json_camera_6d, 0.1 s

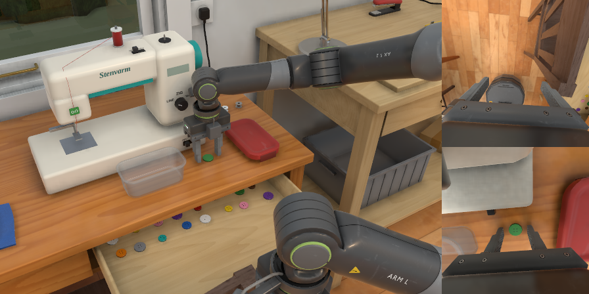R -34 18 1192, 0 80 60, 87 -30 39, 49. L 93 257 619, 0 80 60, -50 -52 69, 110. Camera 1511, 0 -80 -60
{"right": {"position": [-0.034, 0.018, 1.192], "rotation": [-0.495, -0.524, 0.694, 0.869, -0.300, 0.393], "gripper": 0.049}, "left": {"position": [0.093, 0.257, 0.619], "rotation": [-0.868, 0.300, -0.395, -0.496, -0.524, 0.692], "gripper": 0.110}}

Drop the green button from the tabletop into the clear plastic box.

{"right": {"position": [-0.034, 0.022, 1.195], "rotation": [-0.495, -0.525, 0.693, 0.869, -0.300, 0.393], "gripper": 0.049}, "left": {"position": [0.093, 0.257, 0.619], "rotation": [-0.868, 0.299, -0.396, -0.496, -0.525, 0.691], "gripper": 0.110}}
